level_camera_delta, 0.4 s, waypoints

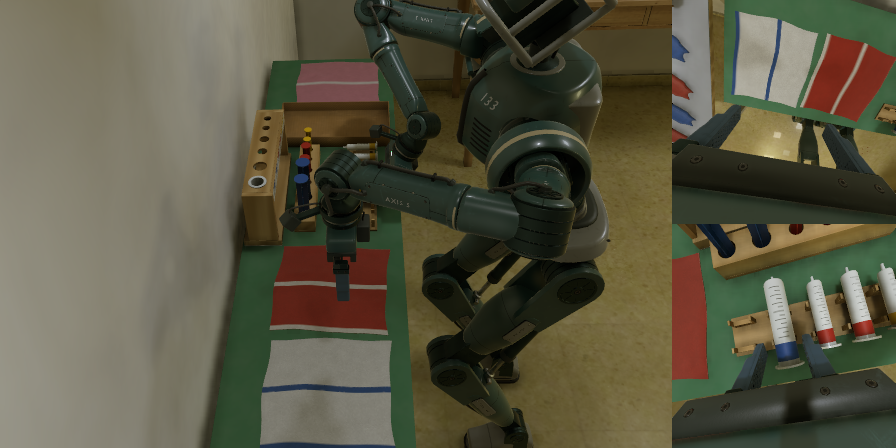R 56 1133 1301, -50 87 1, 2 0 100, 48. L -23 893 817, 0 100 0, 3 0 100, 110. Base. Camera 1195, -3 69 72, 100 4 0

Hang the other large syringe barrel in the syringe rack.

R500521501 L500500500 B500500500
